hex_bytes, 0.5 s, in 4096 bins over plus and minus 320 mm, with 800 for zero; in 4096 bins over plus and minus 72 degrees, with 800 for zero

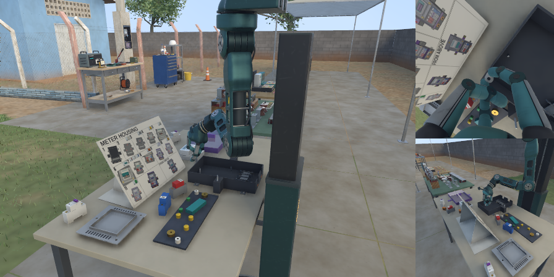R -78 537 1232, -28 96 9, 91 29 -31, 25, tips 0 29 106, 14 8 153, -14 8 153. Base. Camera 646, 0 34 94, 100 0 0

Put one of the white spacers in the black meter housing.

8FE8878F47F986496DEDD800800800800800800800800800800800800
